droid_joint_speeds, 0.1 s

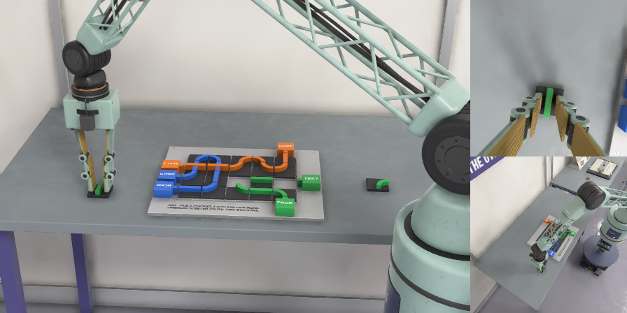R joints 28 56 84 0 41 62, 828 -421 36, 0 0 -100, -100 0 0, 28. Torso joints 164. Base. Camera 355 1166 926, 7 -89 -45, -100 -8 0

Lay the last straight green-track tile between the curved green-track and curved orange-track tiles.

[0.00, 0.00, 0.00, 0.00, 0.00, 0.00, 1.00, 0.000, 0.000, 0.000, 0.00]
